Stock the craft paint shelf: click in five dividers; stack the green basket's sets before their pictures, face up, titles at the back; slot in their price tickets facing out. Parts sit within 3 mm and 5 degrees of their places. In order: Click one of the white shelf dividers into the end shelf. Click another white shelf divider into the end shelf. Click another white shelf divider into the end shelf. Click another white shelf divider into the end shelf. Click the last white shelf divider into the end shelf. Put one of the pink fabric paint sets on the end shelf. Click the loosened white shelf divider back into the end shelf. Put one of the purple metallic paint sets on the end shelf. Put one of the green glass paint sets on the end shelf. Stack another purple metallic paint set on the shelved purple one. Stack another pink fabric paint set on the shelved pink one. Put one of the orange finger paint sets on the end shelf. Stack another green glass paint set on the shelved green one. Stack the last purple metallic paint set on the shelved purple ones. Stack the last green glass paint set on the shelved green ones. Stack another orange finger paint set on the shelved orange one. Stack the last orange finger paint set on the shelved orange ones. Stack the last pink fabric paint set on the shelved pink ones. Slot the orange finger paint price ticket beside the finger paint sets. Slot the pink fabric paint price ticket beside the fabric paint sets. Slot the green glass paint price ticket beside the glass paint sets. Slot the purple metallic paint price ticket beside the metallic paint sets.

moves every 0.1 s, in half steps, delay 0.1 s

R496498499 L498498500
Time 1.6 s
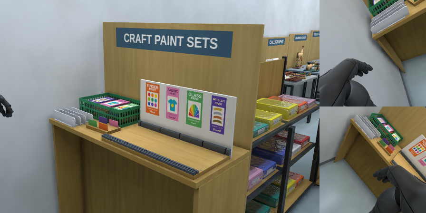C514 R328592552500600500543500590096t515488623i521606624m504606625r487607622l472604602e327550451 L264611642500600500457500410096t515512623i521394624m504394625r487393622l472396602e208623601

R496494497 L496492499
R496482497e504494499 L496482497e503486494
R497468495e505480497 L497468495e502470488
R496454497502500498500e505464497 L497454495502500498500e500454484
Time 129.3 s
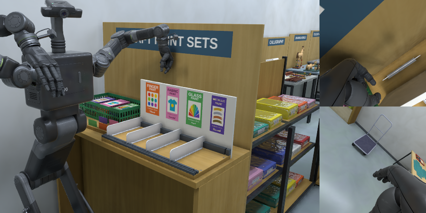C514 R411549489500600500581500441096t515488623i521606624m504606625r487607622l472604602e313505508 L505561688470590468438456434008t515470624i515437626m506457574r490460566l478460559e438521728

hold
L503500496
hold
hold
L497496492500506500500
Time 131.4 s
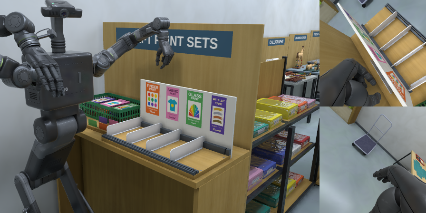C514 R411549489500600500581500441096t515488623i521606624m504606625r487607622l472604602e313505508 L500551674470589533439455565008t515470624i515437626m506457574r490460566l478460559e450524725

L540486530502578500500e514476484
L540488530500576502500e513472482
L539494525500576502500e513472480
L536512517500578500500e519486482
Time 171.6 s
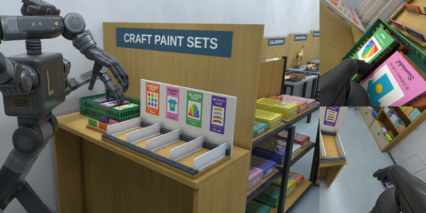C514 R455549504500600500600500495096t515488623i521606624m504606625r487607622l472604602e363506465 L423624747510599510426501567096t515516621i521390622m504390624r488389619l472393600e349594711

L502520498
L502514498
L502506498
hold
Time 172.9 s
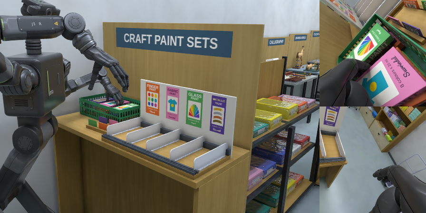C514 R455549504500600500600500495096t515488623i521606624m504606625r487607622l472604602e363506465 L422628748510599510426501567096t515511623i521392623m504395625r488397622l472398604e349596710

L502500498t500480504i499518505m500509501r500503501l500502501
Li499519505r500504501l500505503
Lr500504501
Lt501478504i500515504m500504500r500502500
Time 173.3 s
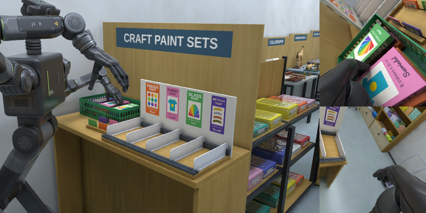C514 R455549503500600500600500495096t515488623i521606624m504606625r487607622l472604602e363506465 L422628748510599510426501567096t514511623i521394624m504399625r488398622l472401605e349596710

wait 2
L500498498
L500494498
L502488498i499516504r500503500
L502480498
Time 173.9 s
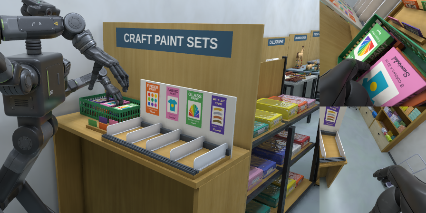C514 R455549504500600500600500495096t515488623i521606624m504606625r487607622l472604602e363506465 L422628748510599511426500567096t515510624i521394624m504398625r488398622l472403606e349596710

L502474498
L502476498
L502482498
L502488498
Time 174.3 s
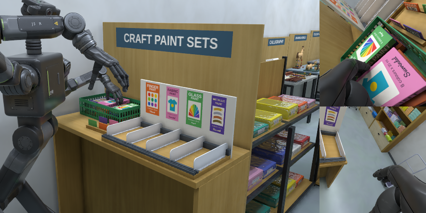C514 R455548504500600500600500495096t515488623i521606624m504606625r487607622l472604602e363506465 L422625748510599510426501567096t515510624i521395624m504398625r488399621l472403606e349595711

hold
hold
hold
L502486498t500479504i499515504r500504501
L503472496e497488508
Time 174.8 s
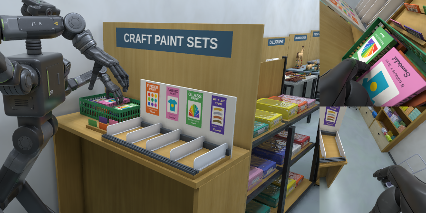C514 R455549504500600500600500495096t515488623i521606624m504606625r487607622l472604602e363506465 L422624748510599510426501567096t515510624i521395624m504398625r488399621l472403606e349595711

L504452486e495484507
L506442471i499514503r500502500
L512444443498496500500
L520458414498494500500
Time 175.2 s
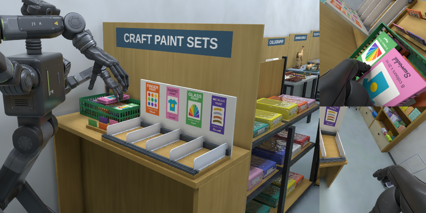C514 R455548504500600500600500495096t515488623i521606624m504606625r487607622l472604602e363505465 L422616746510599511426501567096t515512623i521395624m504399625r487400622l472403606e348592712

L524476386498494500500
L528490367498494498500i500512503r501504501
L530502357496492497500
L530504355496492497500
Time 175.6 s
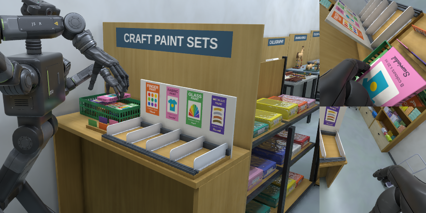C514 R455549504500600500600500495096t515488623i521606624m504606625r487607622l472604602e363505465 L427611725510599510423501564096t515511623i520396624m504398625r487399621l472403606e345597708

L530504355496492499500
L534504357496494499500
L543506363496498497500
L554508368496504497500
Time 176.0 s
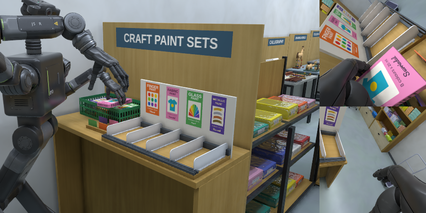C514 R455549503500600500600500495096t515488623i521606624m504606625r487607622l472604602e363505465 L432612697510599509420503560096t515511623i521396624m504398625r488399622l472403606e344603703

L569512378494512499500
L582516384494518499500t499479504m500505501
L593518392494520501500
L599518394494520501500e632494512
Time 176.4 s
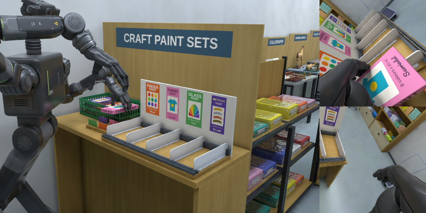C514 R455549503500600500600500495096t515488623i521606624m504606625r487607622l472604602e363505465 L445615672511599506424505564096t515511624i521396624m504398625r488399622l472403606e357602708

L601516397496516499500e638514482
L605512395500510500500e644530451
L607506395504502501500e643534427
L607502397506496499500e635528411
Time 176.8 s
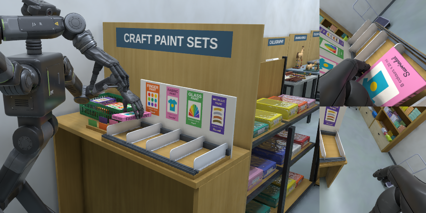C514 R456549504500600500600500495096t515488623i521606624m504606625r487607622l472604602e363506465 L464618650510599502431505572096t515511623i521396624m504398625r488399622l472403606e385604705

L607502399506494499500e624520404
L600504407506492499500
L581508426506494501500t498480504r500504501
L560514446504496501500
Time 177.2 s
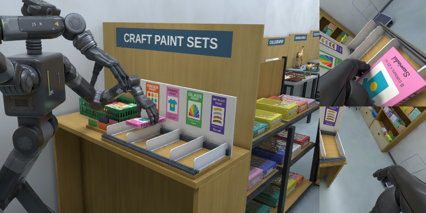C514 R456549503500600500600500495096t515488623i521606624m504606625r487607622l472604602e363505465 L484619631510599507429502570096t515511623i521396624m504398625r488399622l472403606e410608687

L536514471502498498500
L516512488502498498500
L504506501
hold
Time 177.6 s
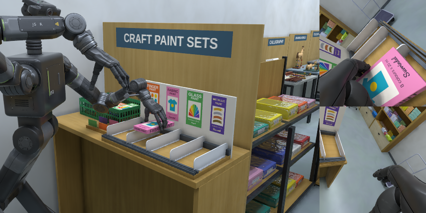C514 R456549503500600500600500495096t515488623i521606624m504606625r487607622l472604602e363505465 L493622623509599509427500568096t514511623i521396624m504398625r488398622l472403606e417608679

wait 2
Lt500480504i500511503r500503501
hold
L497496504
L495496505
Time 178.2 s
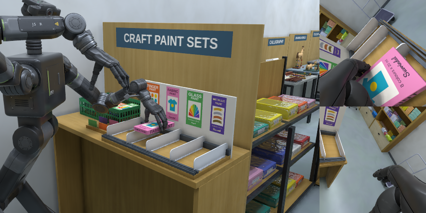C514 R456549503500600500600500495096t515488623i521606624m504606625r487607622l472604602e363505465 L493623623509599509427500568096t514511623i521395624m504398625r488398622l472403606e417608679

hold
hold
hold
L500506500498500498500
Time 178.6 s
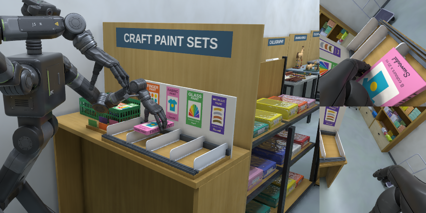C514 R456549503500600500600500495096t515488623i521606624m504606625r487607622l472604602e363505465 L492623623509599509427500568096t514510624i521396625m504398626r488398622l472403606e416608679

L500514500499500496500
L498524500
L498528502
L498530500500500498500
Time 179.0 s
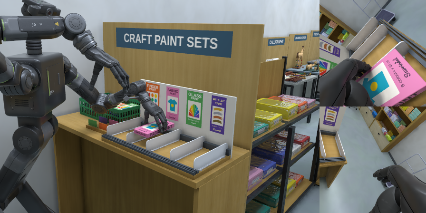C514 R456549503500600500600500495096t515488623i521606624m504606625r487607622l472604602e363505465 L492626623511599509427502568096t514510624i521396625m504398626r488398622l472403606e415609679

L498532500
L498534500
L500536502t501482504
L500540500
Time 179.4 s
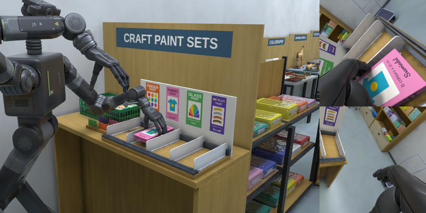C514 R456549503500600500600500495096t515488623i521606624m504606625r487607622l472604602e363505465 L492632623512599509427502568096t514510624i521396625m504398626r488398622l472403606e412612679

L500540500
L500530500
L500518502
L500506500
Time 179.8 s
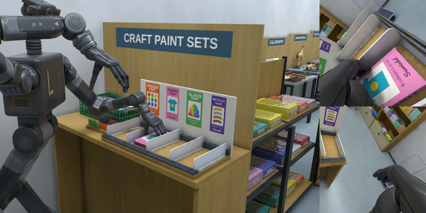C514 R456549503500600500600500495096t515488623i521606624m504606625r487607622l472604602e363505465 L492640623512599509427503568096t516511623i521396624m504398626r488398622l472403606e409614679

hold
Lt499482504
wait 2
Lt499491502i500505501m500503500r500502500
Lt501500500i500501500m500499500r500499500
Lt500501500i500499500l500499500
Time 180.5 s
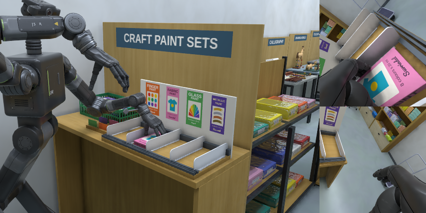C514 R456549503500600500600500495096t515488623i521606624m504606625r487607622l472604602e363505465 L492641623512599509427503568096t515511623i520396624m504398626r488398622l472403606e409614679

Lt500502500i500498500m500498500r500498500l500498499
Lt500502499i500498500m500497500r500498500l500498499
L500500502t500503499i500499500m500496499r500497499l500497499
Lt500506498i500498499m500493498l500496498
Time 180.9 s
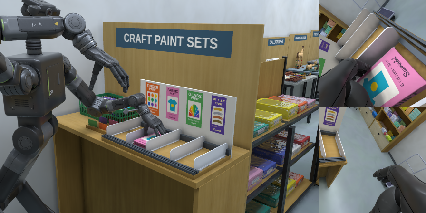C514 R456549503500600500600500495096t515488623i521606624m504606625r487607622l472604602e363505465 L492641623512599509427503568096t515512623i520392623m503398626r487395622l472403606e409614679

Li500497499m500492497
Lt501508497m500492497
Li500499500m500491497
L502502500t501510496i500501500
Lt501512495m500490497
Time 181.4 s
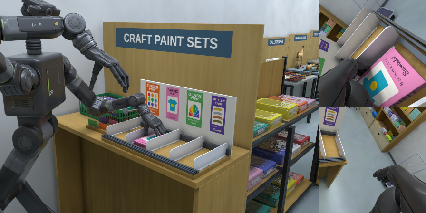C514 R456549503500600500600500495096t515488623i521606624m504606625r487607622l472604602e363505465 L492641623512599509427502568096t515510624i520390622m504396626r487394621l472399604e409614679

Lt501513495m500489497
Lt501513494m500488496
Lt501514494m500487496
Lt501515493m500486495
L500500500t501516493i501500500m500485495
Lt501517492m500484495
Lt501518491m500484494
Lt501520491m500483494
Lt501521490m500482494
Lt501522489i500501500m500481493
Lt501523489
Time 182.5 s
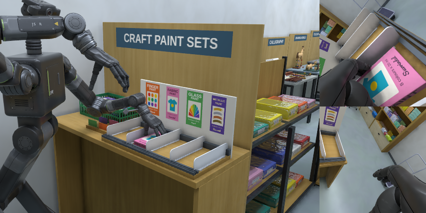C514 R456549503500600500600500495096t515488623i521606624m504606625r487607622l472604602e363505465 L492641623512599509426503568096t515511623i521391623m504397626r487394621l472399604e409614679

Lt501525487m500480492
Li500501499m500479492
Lt502525487i500500499m500478492
L500502502i500499499m500477491
Lt502526487i501498499m500476491
Lt503526487i501498498m500476490
Lt503527486i501497498m500475490
Lt502527486i500497497m499475489
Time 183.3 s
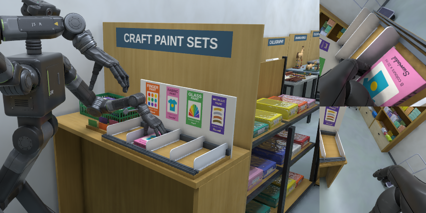C514 R456549503500600500600500495096t515488623i521606624m504606625r487607622l472604602e363505465 L492641623512599509426502568096t515511623i521390623m504396626r487394621l472399604e409614679

L500500500i500496497m499474489
L500496500498502498500t503528485m499474489
L500492500495502495500t503529485i500500501m499474489
L500488502491502491500m500474489
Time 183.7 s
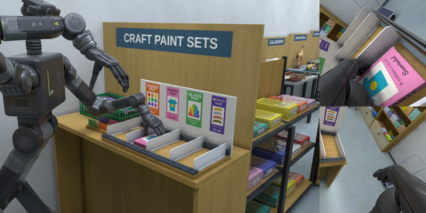C514 R456549503500600500600500495096t515488623i521606624m504606625r487607622l472604602e363506465 L492641623512599509426503568096t515510624i521389621m503395625r487394621l472399604e409614679

L498482502493502491500t503529484i500501501m500474489
L498474500493502491500m500474489
L498460500i500501500
L498440500498502498500
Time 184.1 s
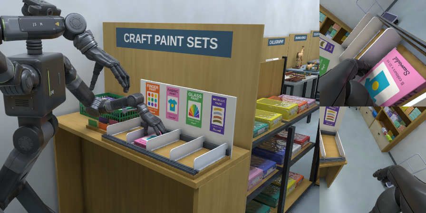C514 R456549503500600500600500495096t515488623i521606624m504606625r487607622l472604602e363506465 L492639623517598504427510568096t517511623i521390622m504393624r487394621l472399604e406615681

L498422500
L498412502m499482492
L498416502t498526485m499484493
L493436505t497524486m499499500
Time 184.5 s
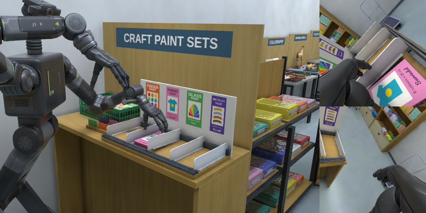C514 R456549503500600500600500495096t515488623i521606624m504606625r487607622l472604602e363505465 L493625622519598502428513568096t519524618i521390622m503373617r487393621l472399604e410612682

L495466505t497493504m500518508r500499500l500496498
L499488504t497484509i500501501m501520509l500495497
Lt498484508m501514505r500498500
Lt499489505i500502501
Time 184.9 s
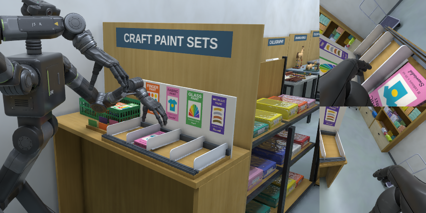C514 R456549503500600500600500495096t515488623i521606624m504606625r487607622l472604602e363505465 L492618623518598503428511568096t515523619i521390623m504388624r487392621l472396602e414608682

Lt500494502
hold
hold
L495494505
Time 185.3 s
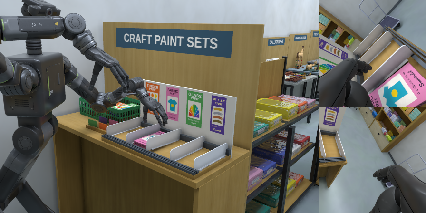C514 R456549503500600500600500495096t515488623i521606624m504606625r487607622l472604602e363505465 L492618623517598503428510568096t515514622i521392623m504391624r487391621l472395602e414608682

L492488515
L479482535
L464480558
L444484585502500502500e443490565
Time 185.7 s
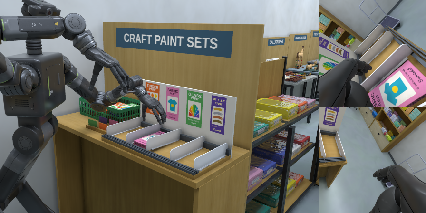C514 R456549503500600500600500495096t515488623i521606624m504606625r487607622l472604602e363505465 L490616627518598503428510568096t515514622i521392623m504391624r487391621l472395602e413608684

L431488606e420484580
L424494617502500502500e401474589
L421496620502500502500e389464590
L421496620e382456581
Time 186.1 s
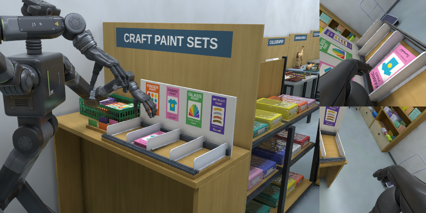C514 R456549503500600500600500495096t515488623i521606624m504606625r487607622l472604602e363506465 L476614648517598504428509568096t515514622i521392623m504391624r487391621l472395602e398605700

L421496620501500504500e378454566
L421496620e379464542
L423496621504500503500e385484517
L423498621504500503500e398502496
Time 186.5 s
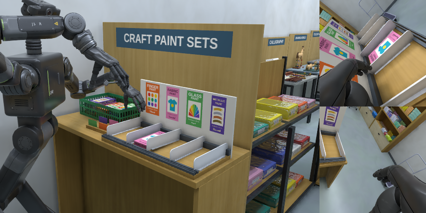C514 R456549503500600500600500495096t515488623i521606624m504606625r487607622l472604602e363506465 L460613672516599505428508569096t515514622i521392623m504391624r487391621l472395602e373597713

L423498621
L423498621501498504500
L423498621503498505500
L423500623
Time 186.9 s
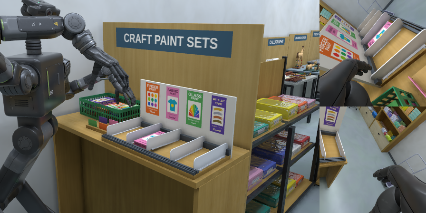C514 R455549503500600500600500495096t515488623i521606624m504606625r487607622l472604602e363506465 L445612695515599506427507569096t515514622i521392623m504391624r487391621l472395602e355598710

L423500623
L423498623501498504500
L423498623
L423500623503500505500
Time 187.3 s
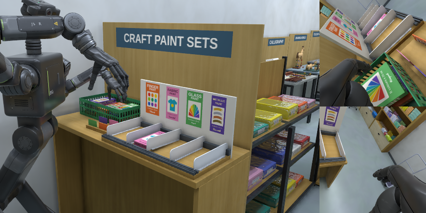C514 R455549503500600500600500495096t515488623i521606624m504606625r487607622l472604602e363506465 L429612719514599508427505568096t515514622i521392623m504391624r487391621l472395602e345598707

L423500621503500505500
L421500620e485462520
L421498618501498504500e482444528
L423500619e490442529
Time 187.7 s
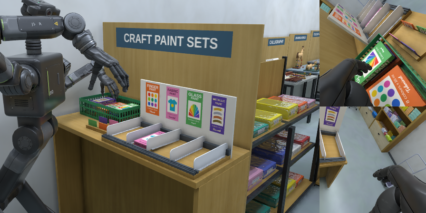C514 R455549504500600500600500495096t515488623i521606624m504606625r487607622l472604602e363506465 L413611744513599509427503569096t515514622i521392623m504391624r487391621l472395602e342594710

L428502613
L436510596503500505500
L449516576
L467518546
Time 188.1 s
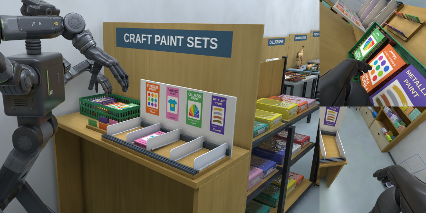C514 R455549504500600500600500495096t515488623i521606624m504606625r487607622l472604602e363505465 L400612765511599510427501569096t515514622i521392623m504391624r487391621l472395602e343583715

L483516524
hold
hold
L500500498
